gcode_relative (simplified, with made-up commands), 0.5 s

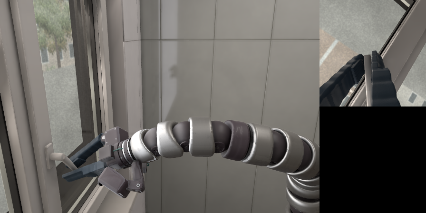R 572 -479 1255, 45 -78 -44, 43 62 -66, 13. Camera 847 109 1622, -70 -65 -28, -68 73 -1

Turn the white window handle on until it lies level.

G91 G1 X-20.2 Y-13.7 Z23.6 A-10.8 B16.3 C-1.7 S0.0
